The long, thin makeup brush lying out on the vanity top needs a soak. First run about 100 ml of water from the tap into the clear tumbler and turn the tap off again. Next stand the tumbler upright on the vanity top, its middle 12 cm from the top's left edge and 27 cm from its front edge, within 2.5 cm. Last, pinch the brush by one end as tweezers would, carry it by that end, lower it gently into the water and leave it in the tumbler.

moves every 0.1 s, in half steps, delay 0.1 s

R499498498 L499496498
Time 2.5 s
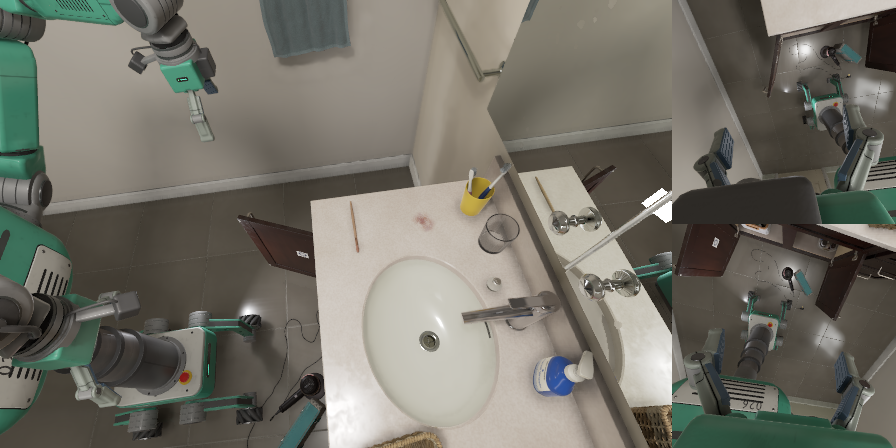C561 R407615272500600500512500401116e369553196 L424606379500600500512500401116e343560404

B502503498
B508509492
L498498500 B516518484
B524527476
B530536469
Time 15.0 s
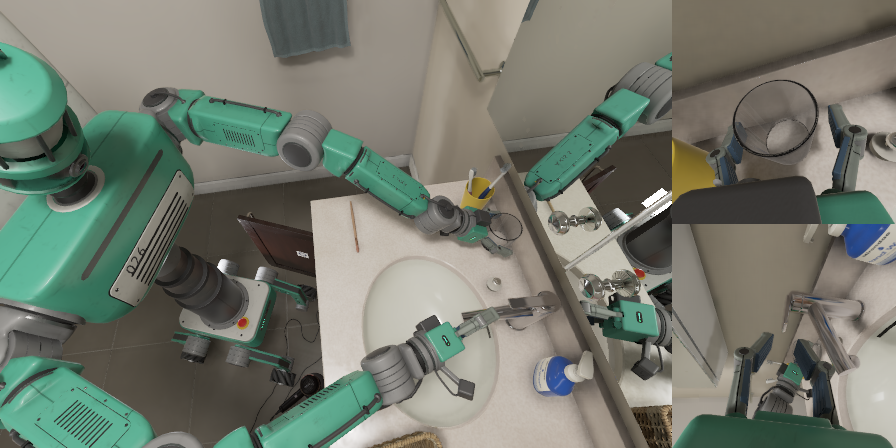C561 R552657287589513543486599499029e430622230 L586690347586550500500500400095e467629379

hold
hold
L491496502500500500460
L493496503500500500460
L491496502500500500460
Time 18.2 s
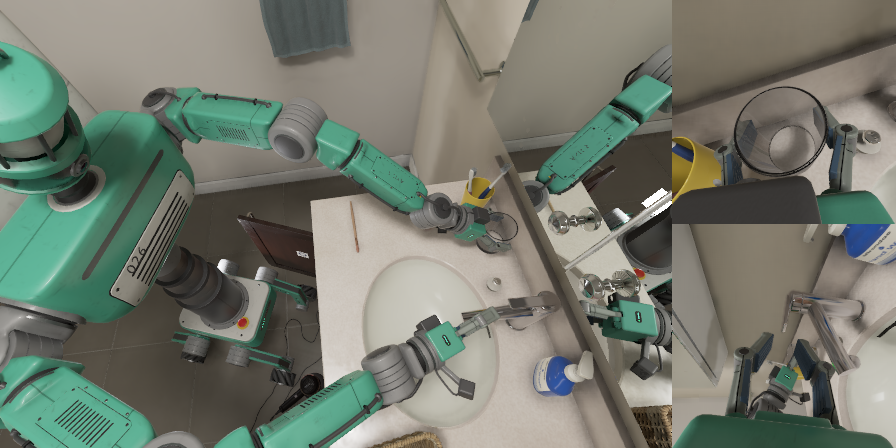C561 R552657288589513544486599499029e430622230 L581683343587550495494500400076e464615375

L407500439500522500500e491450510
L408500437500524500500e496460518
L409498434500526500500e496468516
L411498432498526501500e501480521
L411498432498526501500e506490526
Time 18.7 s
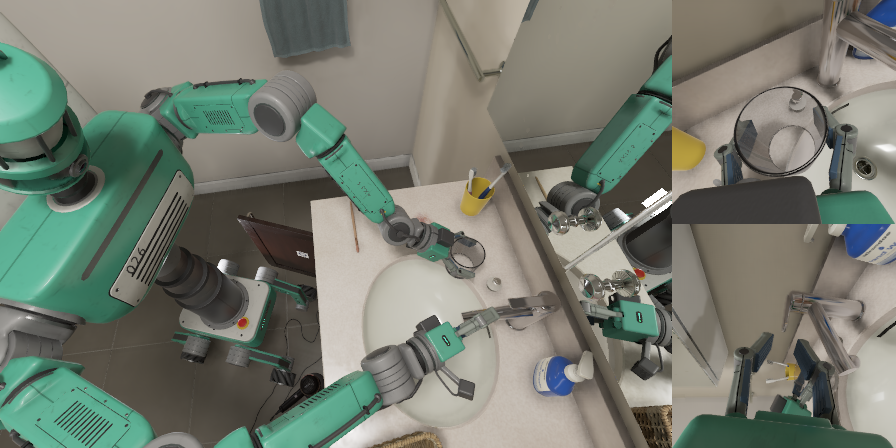C561 R552657288589513544486599499029e430622230 L558684326584550477473501404076e460599376

R503498507500502500500 L417504433500528500500
R515498514498508500500 L431520437500532500500
R528502519498512501500 L452538440500534500500e536564537
R536502521498516501500 L483552449498532500500e551606565
R540504524498516501500 L515550460498526500500e547628564
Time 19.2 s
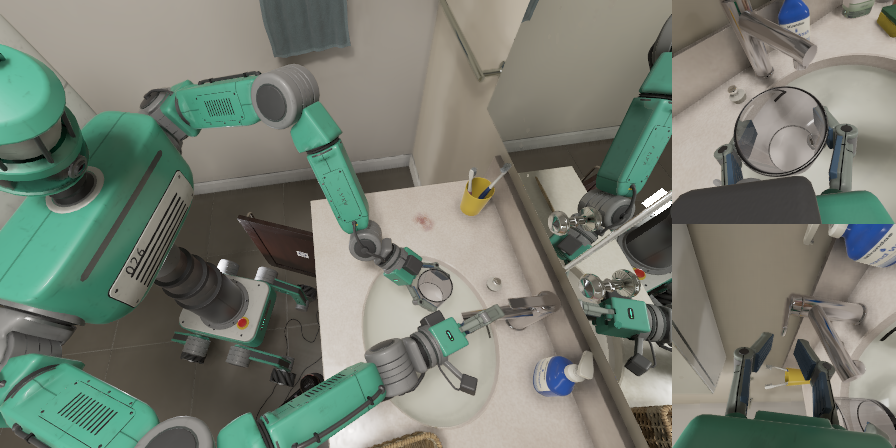C561 R555658289591513539486599499029e432621236 L538689308574551456448501414076e463601383

R540502524496516501500 L536534469498518500500e526608529
R535502518496516501500 L544512471e506574491
R525498514498514501500 L543502467
R516496510498510500471 L540498468
R505496505 L535496473
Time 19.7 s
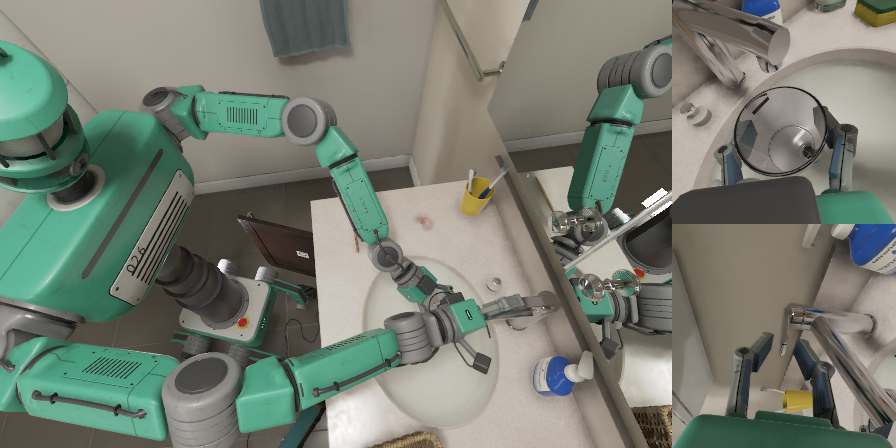C561 R566660295595516526484599498029e438621257 L547697297567550445437500422076e468625384

R498496501500502500500 L525494481500500498500
L510494492
hold
hold
hold
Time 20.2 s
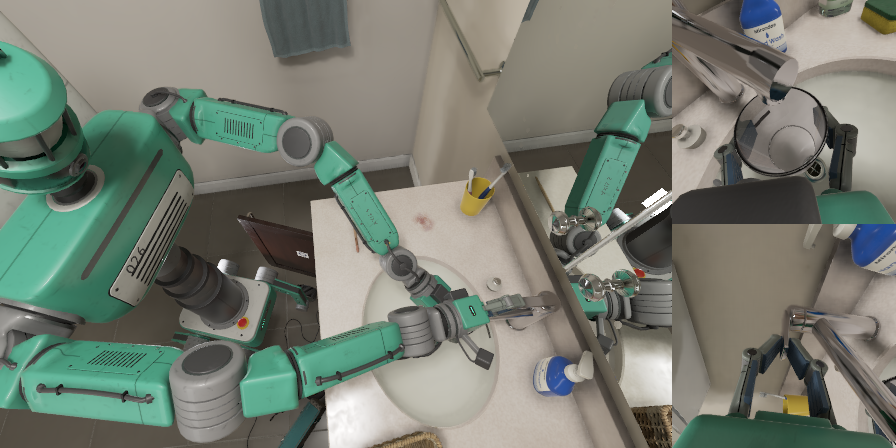C561 R567660295596515524484599499008e438622259 L552697293567550445437500422076e467627379

hold
hold
R496490501498500508500
R498484501498500516500
R500478500497500520500
R500480500498500518500
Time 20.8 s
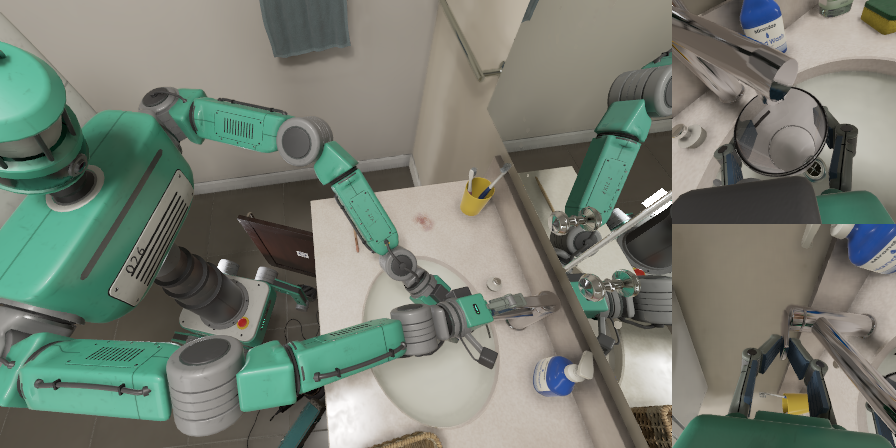C561 R568658295594523524477597498008e438619261 L552697293567550446437500422076e467627379

R498484501499500512500
R496488501
hold
hold
hold
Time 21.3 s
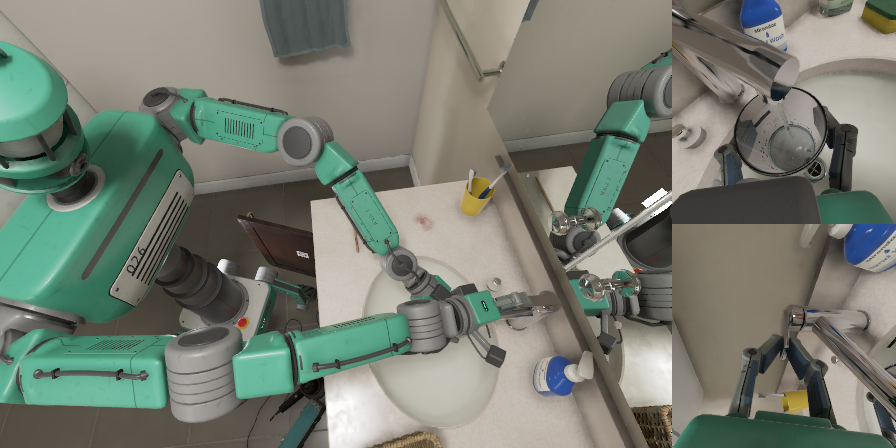C561 R568657295592530524469595497008e438616264 L552697293567550446437500422076e467627379

hold
hold
hold
hold
hold
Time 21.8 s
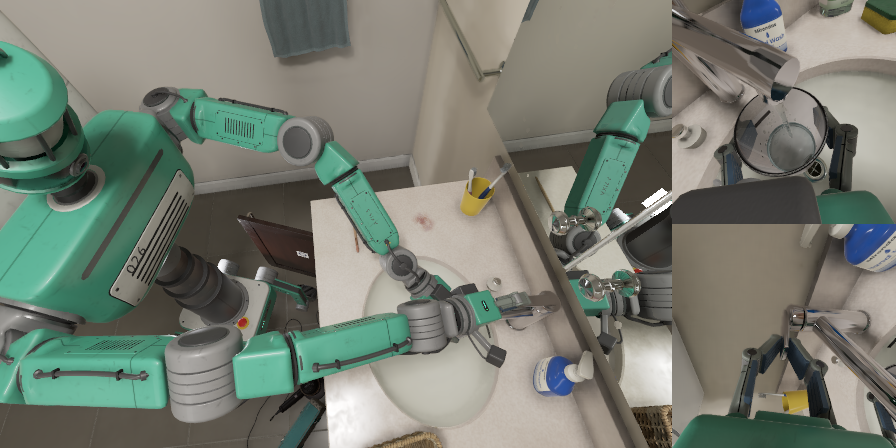C561 R568657295592530524469595497008e438616264 L552697293567550445437500422076e467627379

hold
hold
hold
hold
L494494501
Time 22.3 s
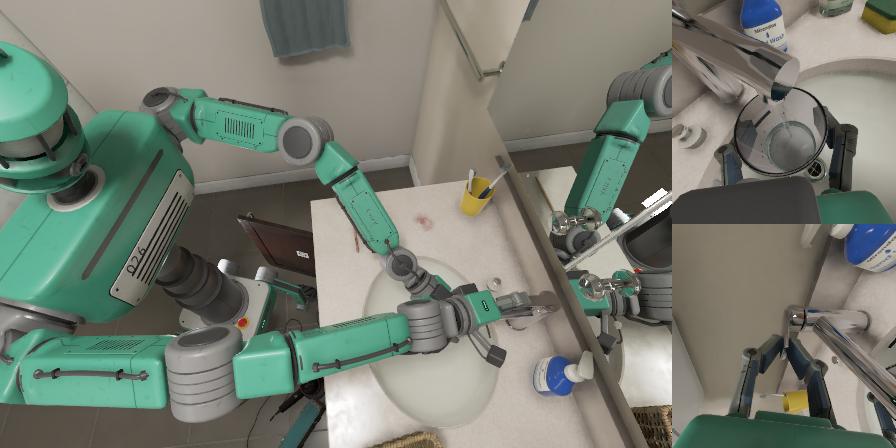C561 R569657295592530524469595497008e438616264 L552697293567550445437500422076e467627379

R494494501
hold
hold
hold
hold
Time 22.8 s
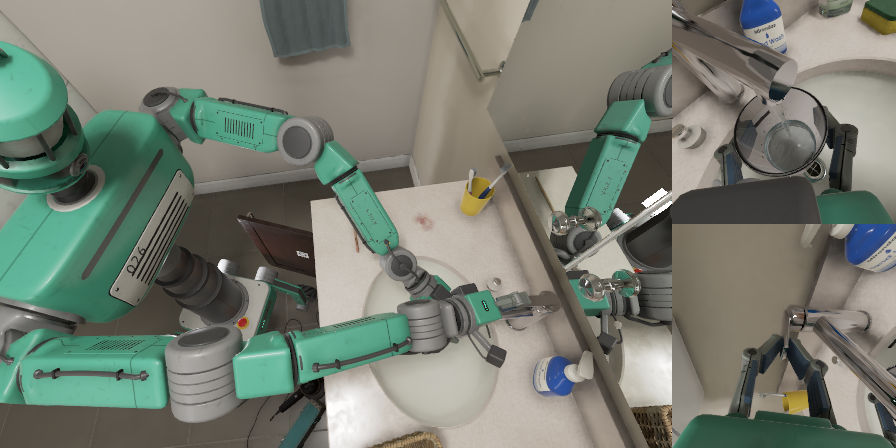C561 R569657295592530524470595497008e438616264 L552697293567550446437500422076e467627379

hold
hold
R492500500500500492500
R490506500500500484500
R486514499501500478500
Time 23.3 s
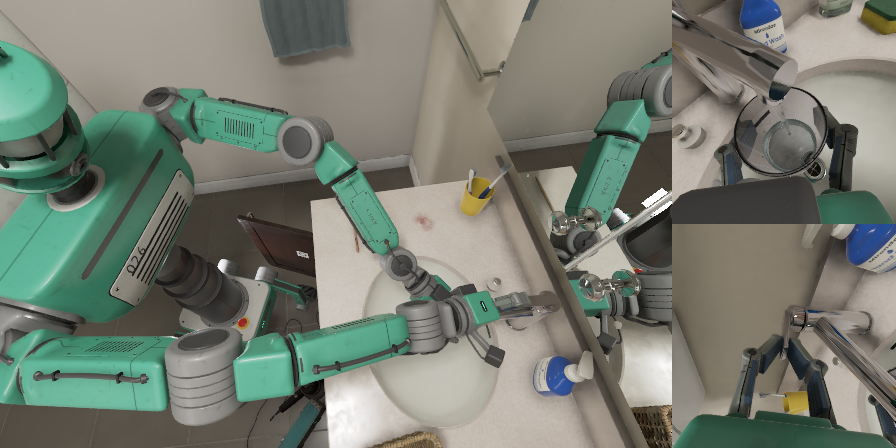C561 R568658295594525524475597498008e438617262 L552697293567550445437500422076e467627379

R485516501502500474500
R487516501501500478500
R490512500502500484500
R490512500
hold
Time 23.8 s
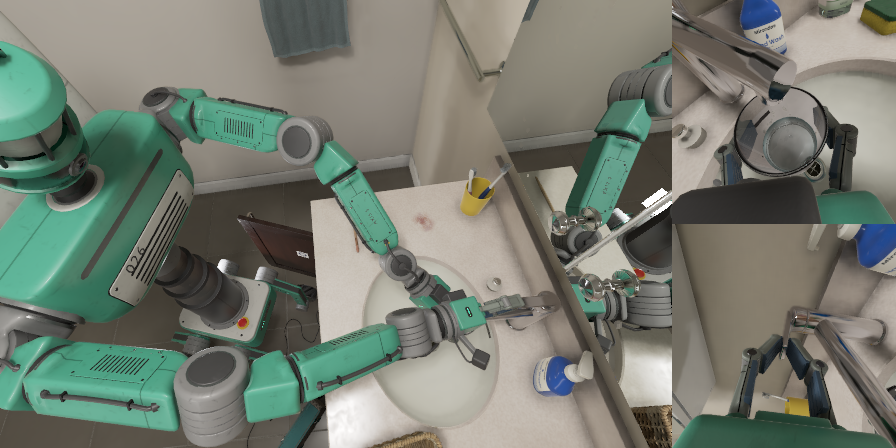C561 R567660295597507524493600500008e438626257 L551697293567550446437500422076e467627379

L498498501
hold
R490510500
R494502501497498514500
R496492501496498526500
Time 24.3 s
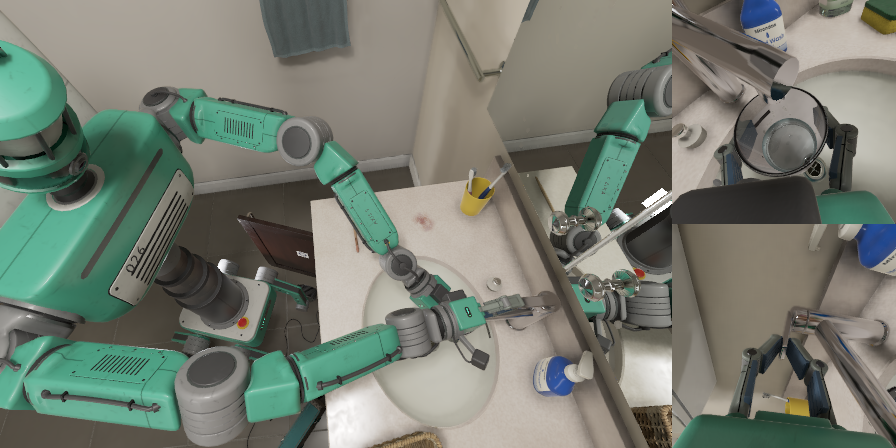C561 R567660295597508524492600500008e438627257 L552697293567550445437500422076e467627379

R500484500495500530500
R502478500498500526500
R500482500498500516500
hold
R494492501
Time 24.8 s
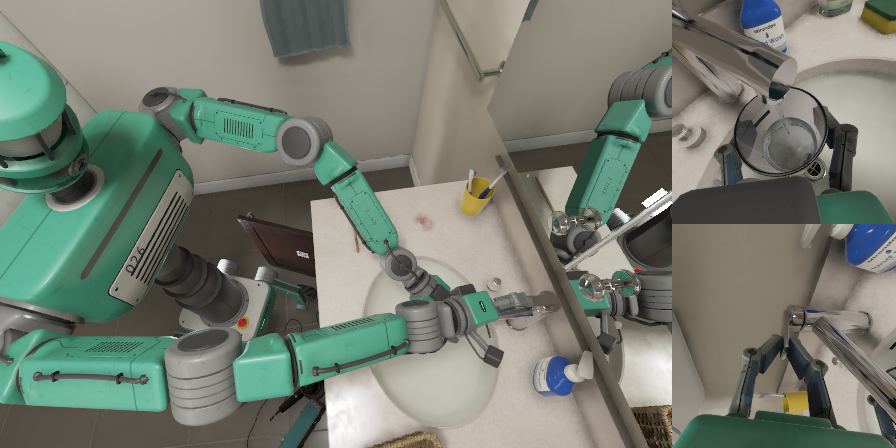C561 R568657295593528524472596498008e438617263 L552697293567550445437500422076e466627379

hold
hold
R494494501500500500500
hold
R494496501500500498500
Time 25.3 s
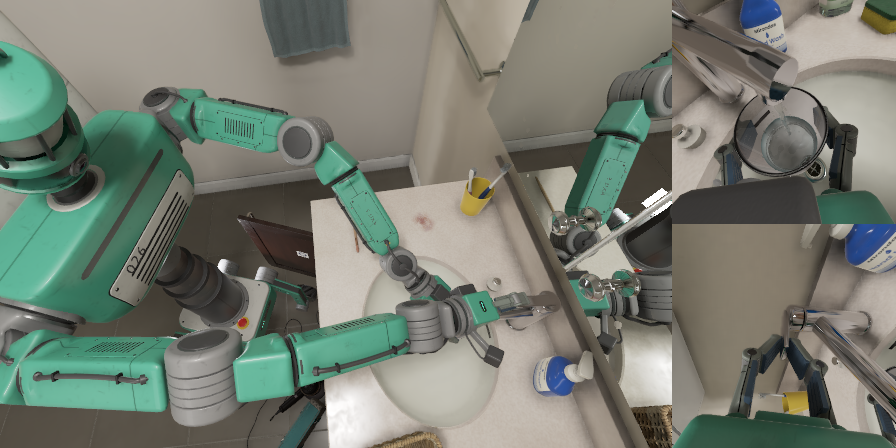C561 R568657295593528524471596497008e438616263 L552697293567550446437500422076e467627379

R492504500501500486500
R487514501502500474500
R485520501502500472500
R488520499502500476500
hold
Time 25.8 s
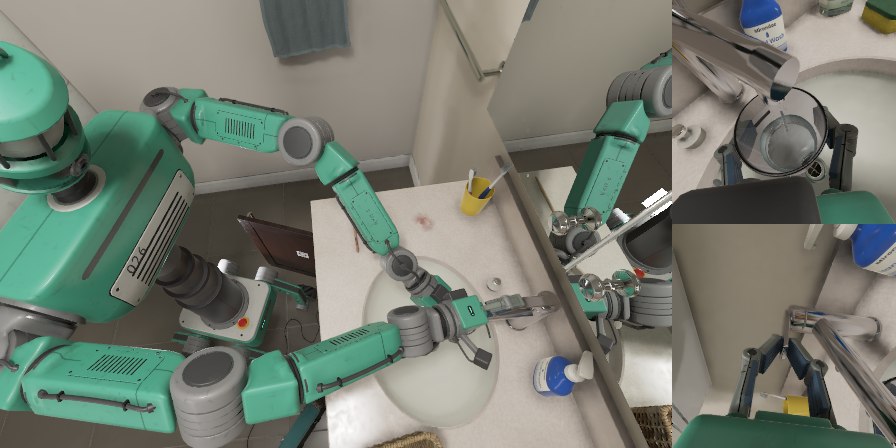C561 R567660295596511524488599499008e438623257 L552697293567550445437500422076e467627379

R490512500499500496500
hold
R490512500498498501500
hold
hold
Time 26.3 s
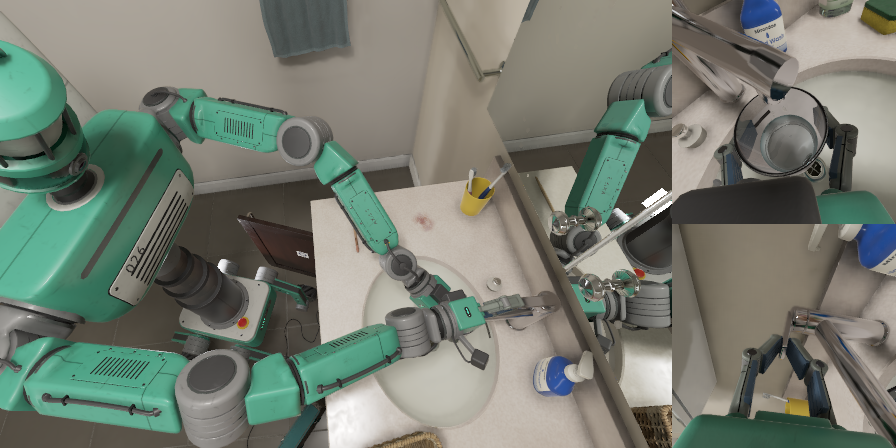C561 R567660295597507523493600500008e438628256 L551697293567550445437500422076e467627379

R492506500496498507521
R490500500497498512500 L493496503
R476498496 L480496514500494500500
R457494492 L465494529500490500500
R445484489498500501500 L452492538500486500500
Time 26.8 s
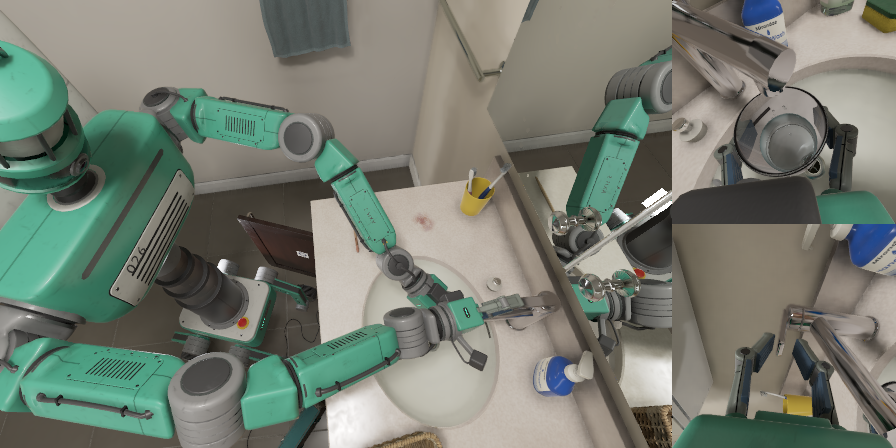C561 R563660294596512524488599499029e437621252 L548697296569550448440500420076e468624383

R437482487499500504500 L449488542500484500500
R428484483 L451482542500482500500e502464525
R418482481500498502500e473444450 L455472543500478500500
R410482479500498502500 L463456545500472500500
R408480479 L471446547500470500500
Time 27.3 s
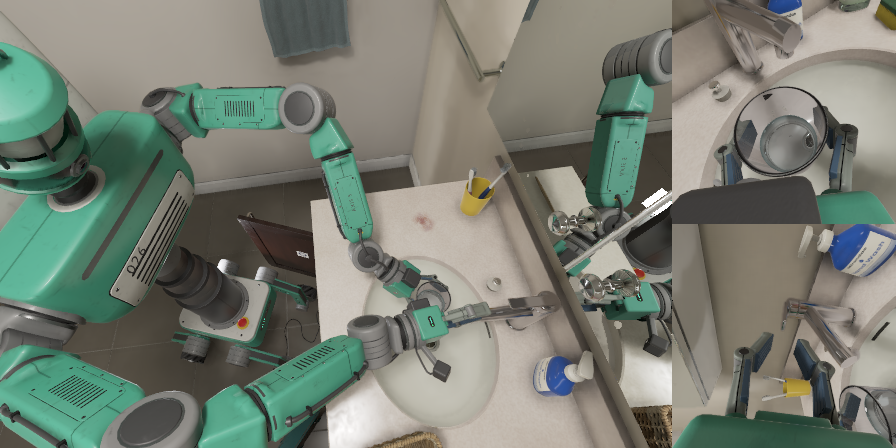C561 R544656289596514524486599499029e429603238 L536692307578549462456500410076e469613391

R414482480500500502500 L478450559500470500500
R424484482 L483462572500472502500
R443488489 L488478586500474502500
R464490496 L492492595502478500500
R484494500 L494498597500480500500
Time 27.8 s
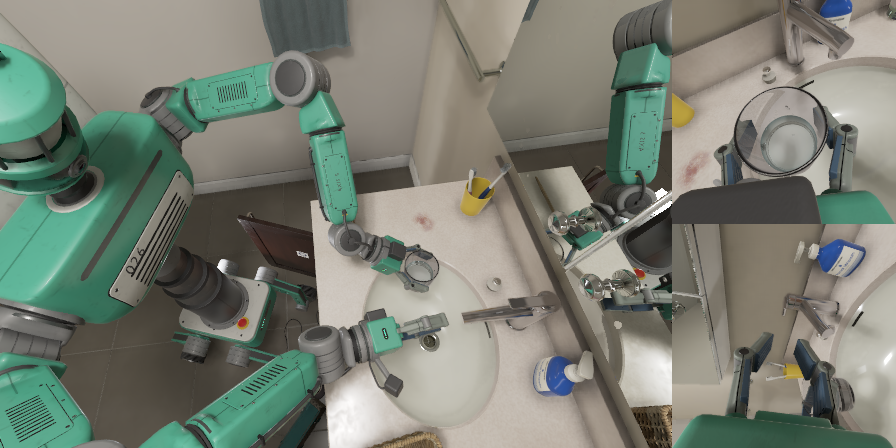C561 R527653285596515524485599499029e422595229 L532684324584550479476500403076e468604398

L494500595500482500500
R498496501 L492498595500482500500
R498496501 L492498597500482500500
L492498595500482500500
L493500593500482500500
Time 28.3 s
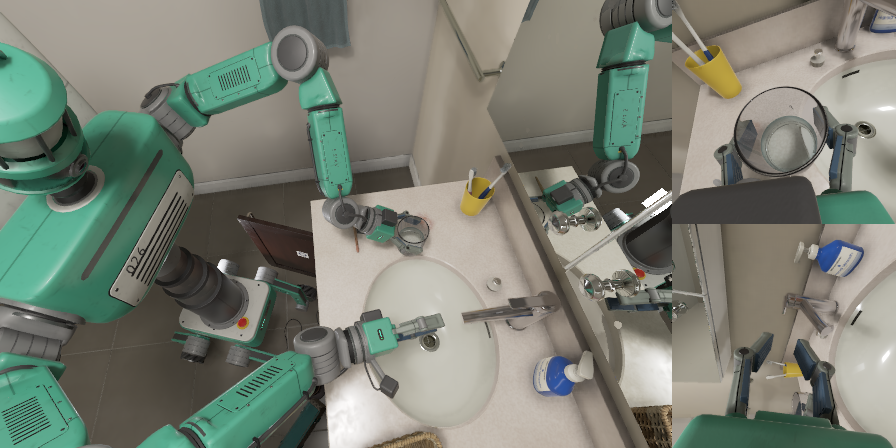C561 R526653284596515524485599499029e421594228 L531685348586550493492500400076e467601412

L493500585500482500500
L493502574502484500500
L495508548502490500500
L497514522
L497520505500498500500
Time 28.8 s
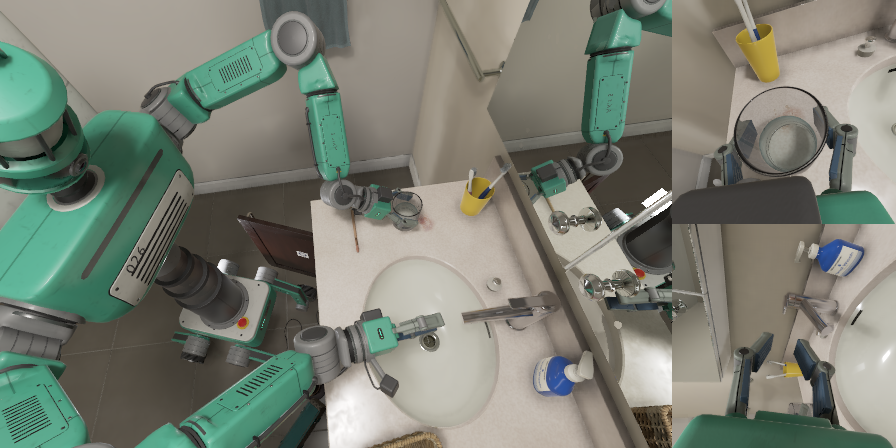C561 R526653285596515524485599498029e421594228 L530688367586550504505500400076e466601423

L498518501
L496510499
hold
hold
hold
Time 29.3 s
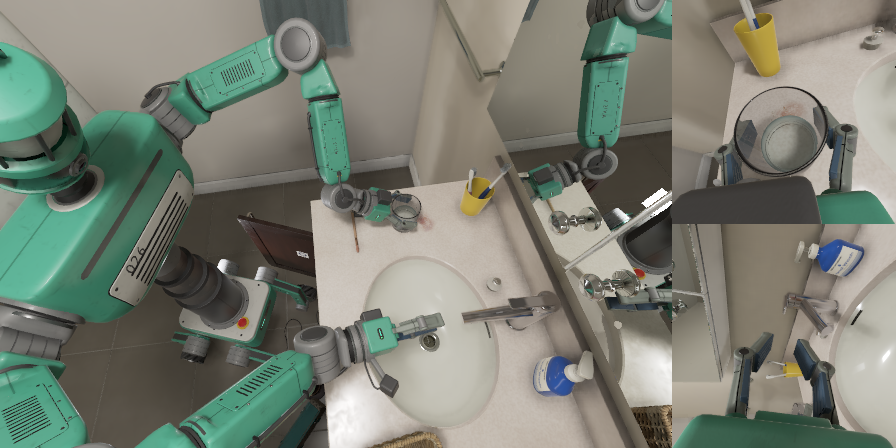C561 R526653285596515524485599498029e421594228 L530690367586550505505501400076e467603422

hold
hold
R499498498
R501498496
hold
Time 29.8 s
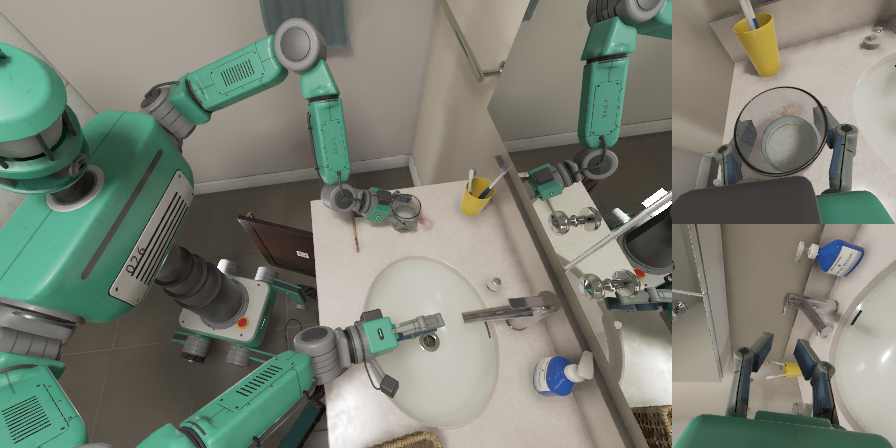C561 R526653284596515524485599498029e421594228 L530690367586550505505501400076e467603422

hold
L498498500498500500537
L498500500
hold
hold
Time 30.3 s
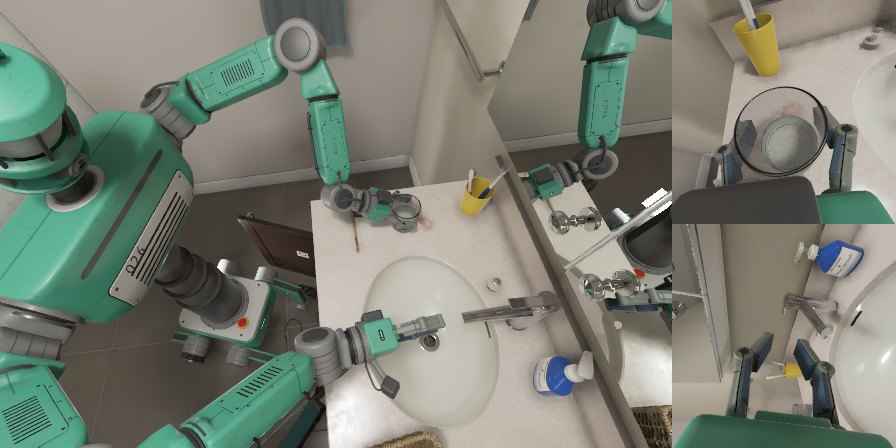C561 R526653284596515524485599498029e421594228 L530690367586550505505500400077e467603422

R498498500
hold
hold
L485492501500500502500
L466486498501500506500
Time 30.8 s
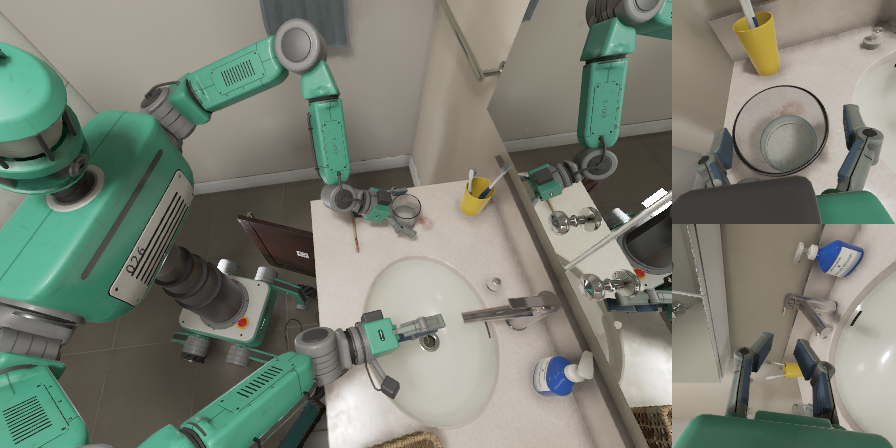C561 R526653284596515524485599498029e421594228 L529691367586550504505500400116e467603423

L437478498501502513500
L414472498500504518460
L419476506502514519460
L440486513505526515460
L463498518506532512500
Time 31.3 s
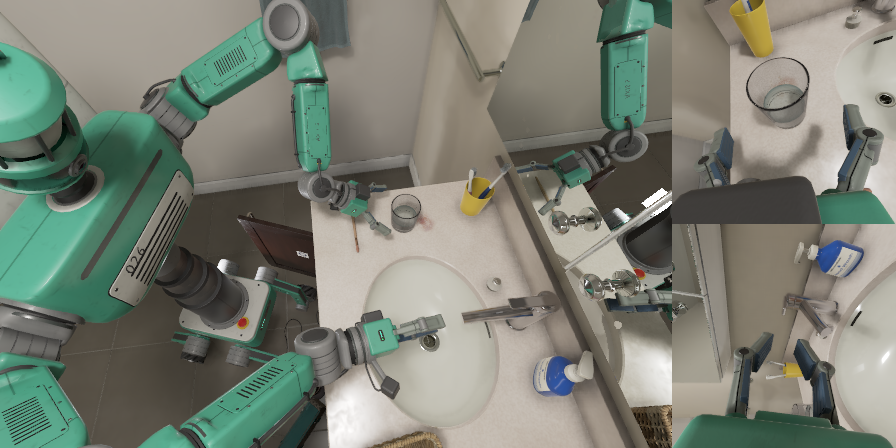C561 R526653284596515524485599498029e421594228 L512686367579561498497501400116e463595428

L475502519504534507460
L479502520504536507460
L479500520504536507460
L479502520505536505460
L479502520507536506470
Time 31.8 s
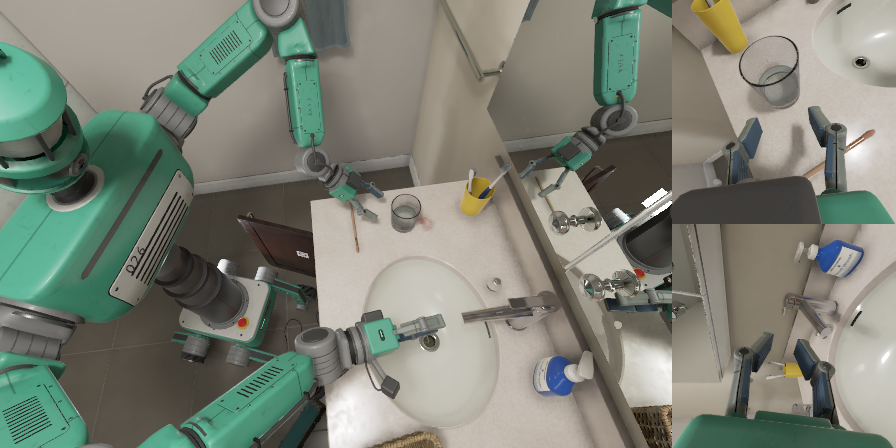C561 R526653284596515524485599498029e421594228 L506687372571567477466504406046e457592443

L479502520507536506500e473506555
L477500519505536505500e471514561
L477502521504536507500e471510553
L479502520504536507500e473500537
L479502518505536505500e479492522
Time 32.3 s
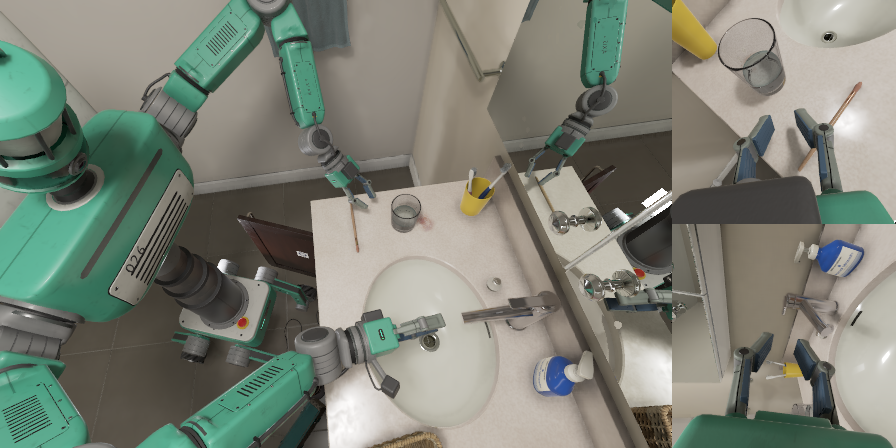C561 R526653284596515524485599498029e421594228 L500688379554573458434506425029e447593461

L479500518505536505500e482480508
L479500520507536506500e487470495
L477502519507536506500e493462478
L479502518504536507500
L479502520504536507500
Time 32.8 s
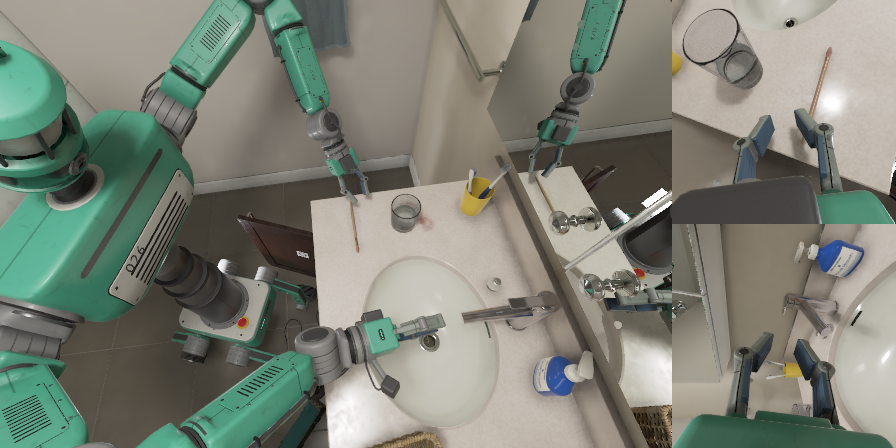C561 R526653284596515524485599498029e421594228 L495690384534577446413505452029e443585459

L479500520507536506500e509454443
L477500519507536506500e514456431
L479500518505534505500e516466432
L479502518505534505500e517476436
L482500514505528505500e515484444
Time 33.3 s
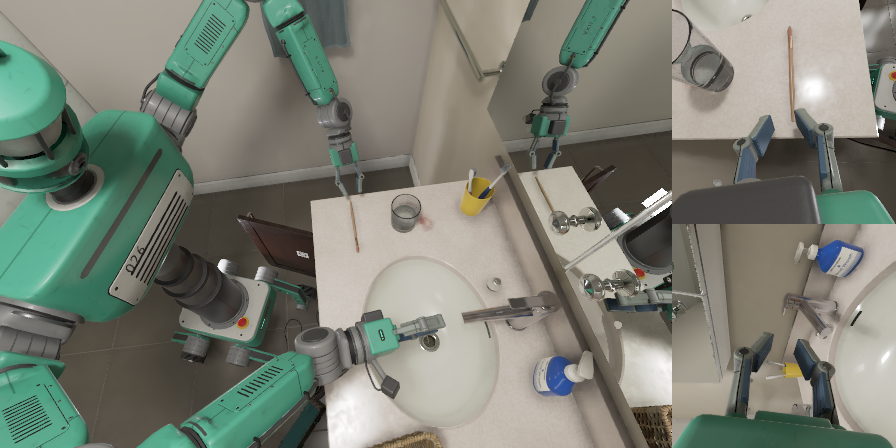C561 R526653284596515524485599498029e421594228 L490691389514580442402502479029e444576448

L485500511503518503500e514490456
L490498506501510502500e510496474
hold
hold
hold
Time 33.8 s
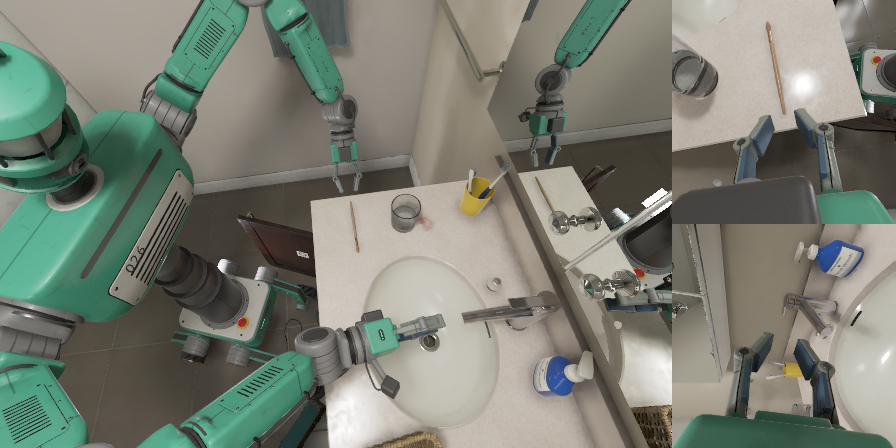C561 R526653284596515524485599498029e421594228 L488691391505582443400500492029e446573440

hold
hold
L499498496
L499498494
hold
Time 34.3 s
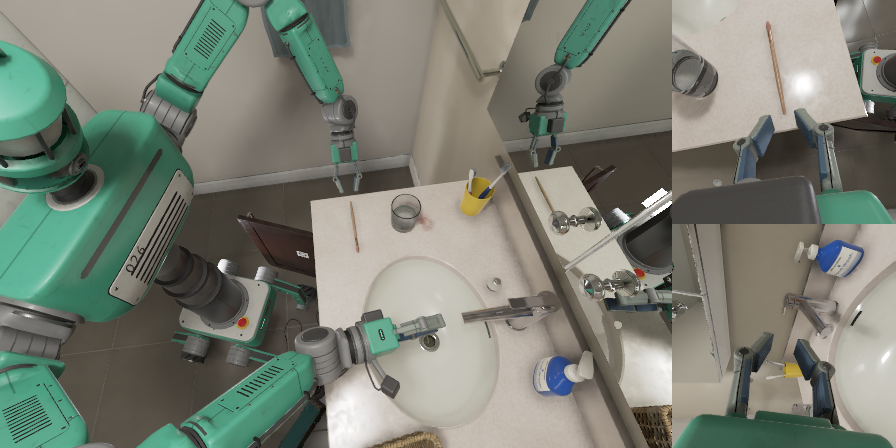C561 R526653284596515524485599498029e421594228 L489691391505582443400500492029e446573440

hold
hold
L499508487
L501522478
L502530472
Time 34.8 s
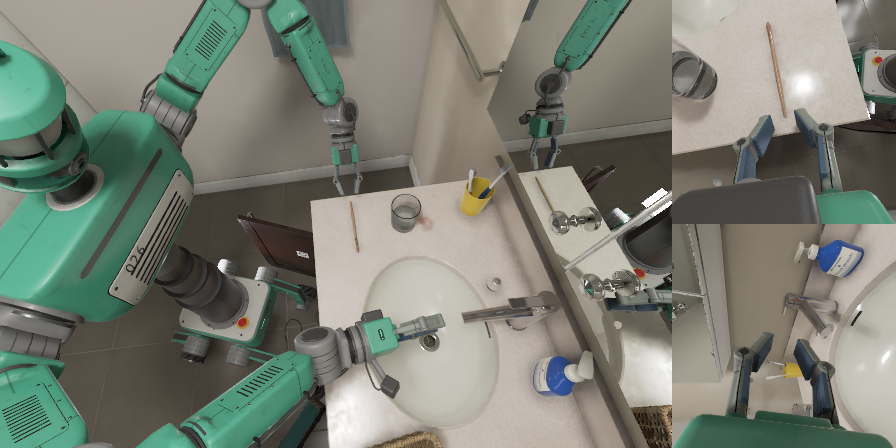C561 R526653284596515524485599498029e421594228 L489693389505582443400500492029e447574439

L502530474
L499522479
L499514485
L499510487
L498510489
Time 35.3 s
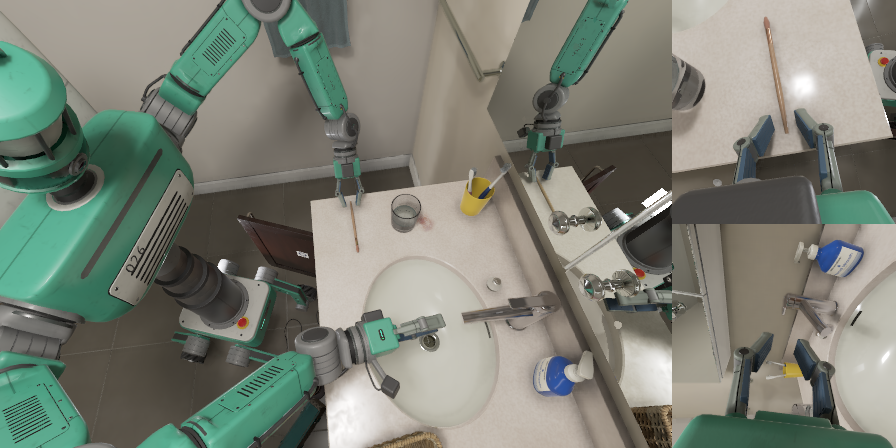C561 R526653284596515524485599498029e421594228 L490700384505582443400500492029e452580438

hold
L499502496500500500490
L499502496500500500490
R499498498 L499502498500500500490
hold
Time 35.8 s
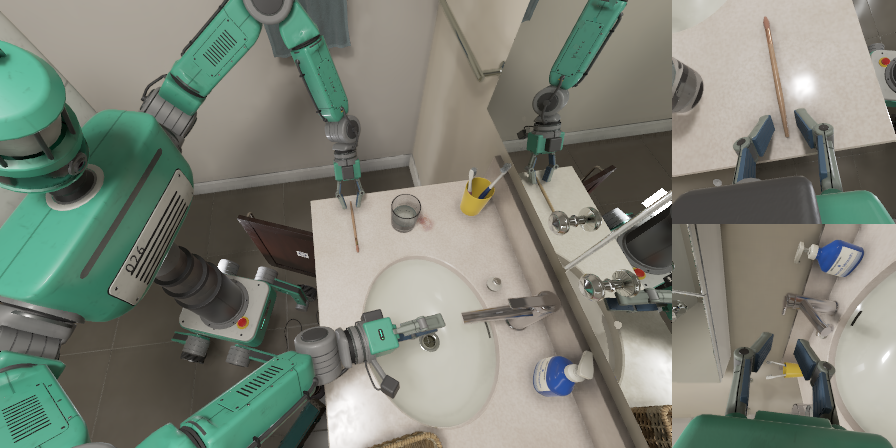C561 R526653284596515524485599498029e421594228 L490700383505582443400500492029e453581437

hold
L497502497502500500480
hold
L497502497500500500500
hold
